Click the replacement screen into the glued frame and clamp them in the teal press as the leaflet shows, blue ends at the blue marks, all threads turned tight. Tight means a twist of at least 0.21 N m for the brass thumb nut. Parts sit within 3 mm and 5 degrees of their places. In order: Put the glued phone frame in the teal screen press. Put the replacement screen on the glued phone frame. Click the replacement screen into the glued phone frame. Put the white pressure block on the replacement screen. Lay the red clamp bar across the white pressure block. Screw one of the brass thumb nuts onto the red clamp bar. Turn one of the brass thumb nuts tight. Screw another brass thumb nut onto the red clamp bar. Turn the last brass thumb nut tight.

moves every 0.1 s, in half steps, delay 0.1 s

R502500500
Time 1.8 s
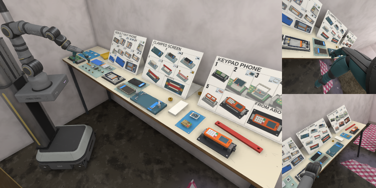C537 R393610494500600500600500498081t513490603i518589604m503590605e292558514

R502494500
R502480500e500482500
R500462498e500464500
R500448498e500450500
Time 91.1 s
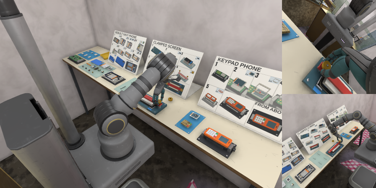C537 R512657436500600500441500419032t513517604i520561605m506562606e511578390

R500498500500380500500t499497500
R500498500502370500500
R500498500502366500500
R500498500500366500500
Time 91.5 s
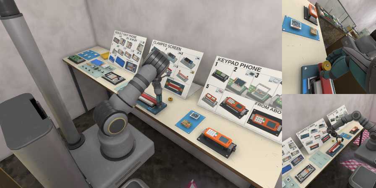C537 R512657437499600501517501401038t513514604i520564605m506565606e506574392

R500498500500366498500
R500498500500368498500
R500498500502368500500e487444448
R500498498500368500500
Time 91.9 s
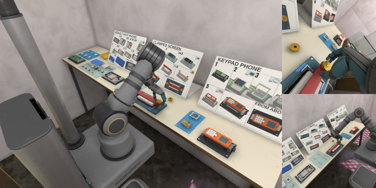C537 R512657437500600500586500448038t513514604i520564605m506565606e503564386

R498498499500368500500
R500498498500368500500e481448418
R500498498500368500500
R501500498500368502500
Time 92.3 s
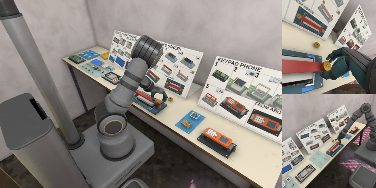C537 R512656437500600499595500531038t513514604i520564605m506565606e500554372

R500498498500368502500e487472423
R501500498500368502500
R501498498502368501500
R504498499502368501500
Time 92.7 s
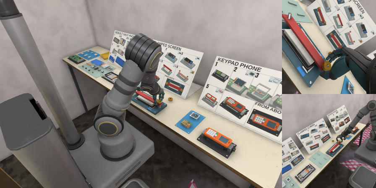C537 R511657437501600499539501592038t513514604i520564605m506565606e498551360

R506498499503368503500
R506498500500368502500
R508498498500368502500
R508498498500368502500
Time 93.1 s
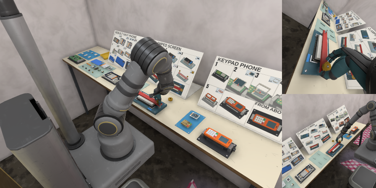C537 R511656436501600500456500590038t513514604i520564605m506565606e504555362

R508500500499368502500e551558555
R507500502498368500500
R505500503500368500500
R505500503500368500500
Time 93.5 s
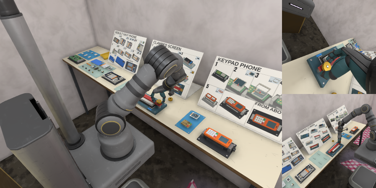C537 R511656436500600500403500525038t513514604i520564605m506565606e512566372

R505500503500368500500
R503500505500368500500
R503500505500368500500
R501500506500368498500
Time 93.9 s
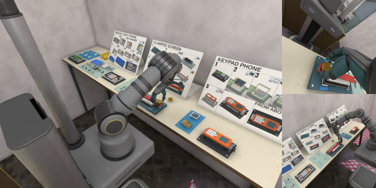C537 R512656436499600501418500443038t513514604i520564605m506565606e512575386

R501500506500380498500
R500498506500402498500
R499498504500434500500
R500500502500466500500
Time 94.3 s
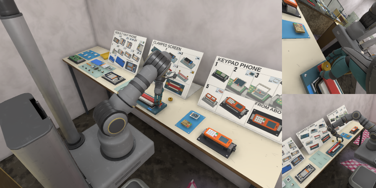C537 R512656436499600500469500405038t513514604i520564605m506565606e508576393

hold
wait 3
R500498500
Rt500505500i500495500m500494499
R500498500500498500500
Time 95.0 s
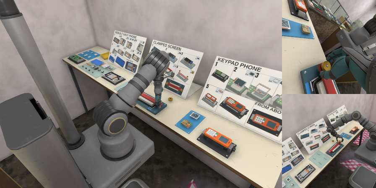C537 R512656437499600500474500403037t513514604i520564605m506565606e508576393

Rt500505500i500495500m500495500
R500500500500496500500t500504500i500495500m500496500
Rt500503500
R500500500500500500500t500503499i500498499
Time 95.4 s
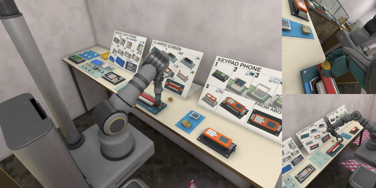C537 R512656437499600500476500403026t513520604i520558605m506559605e507575393

R500498500500514500500t501517495i499492497m499492497
R502500500500536500500t503529489i498486495m499486494
R502500500500566500500t503531487i498484495m499485493
R501498498500596500500t504529488m500486494
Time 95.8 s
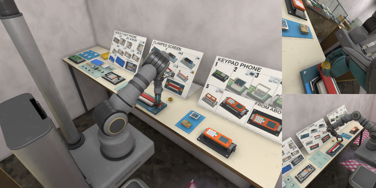C537 R512656437500600500463500407021t512523604i520557605m505556604e509576392

R501498498500620500500t504527490m500487495
R501498498500630500500t505525491i498486496m500488496
R500498498500634500500t504520493i498490497m499490497
R500498498500634500500t504516495i499492498m500493498
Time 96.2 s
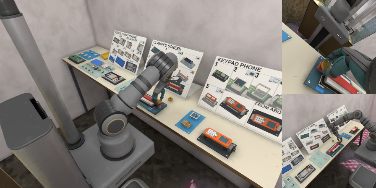C537 R512656437500600500410500457021t511523604i520556605m505556605e513573383

R500498498500634502500t504512497i499494499m500495498
R498498499500634502500t503509498i499495499m500496499
R498500499500634500500t503508498i499496499m500497499
R498500499500634500500t502506498i499497499m500498499
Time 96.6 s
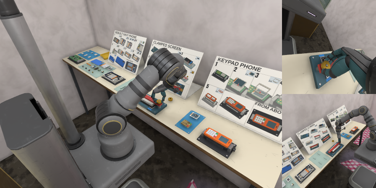C537 R512656437500600500409500540022t512521604i520556605m505556605e511563369

R498500499500634500500t502508498
R498498499500634500500t503512497i499496499m500497499
R498500499500634500500t503519495i499493498m500494498
R498500499500634500500t504525491i499490497m499491496
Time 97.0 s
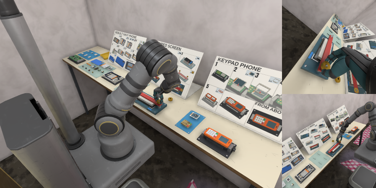C537 R512656437500600500471500596023t512520604i519556605m505556605e502553361

R498500499500634500500t505525492m499491497
R498500500500634498500e483492515
R498500500500632498500t505522493
R498500500500632498500t505518495i499492498m501494498e503514559
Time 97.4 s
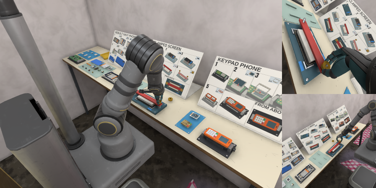C537 R512656437499600500554500584021t511521604i520555605m504555604e498551363

R499500502498632500500t505514497i499494499m501496499
R499500502498634500500t504511497i499496499m500498499
R499500502498634500500t504509498i500497499m500499499
R499500502498634499500t504507499i500499500m500499500e521556585
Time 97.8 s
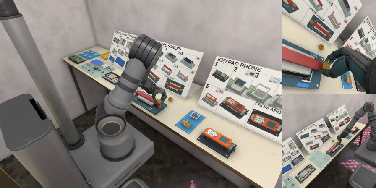C537 R512656437499600501599501515022t511521604i519556605m505556605e500556376

R499500502498634499500t504508499i500497500
R500500502498632499500t505512497i499495499m500495499
R500500502498632500500t505512497i499494498
R502500501498632500500t504510498i499495499
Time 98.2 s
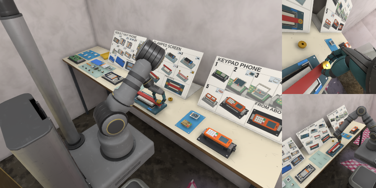C537 R512656437500600500576500435022t512522604i520557605m505556605e504567389

R502502501498634500500t504509498m500496499
R502500501498634500500
R502500500500634500500t504508498
R504502499500634500500m500497499
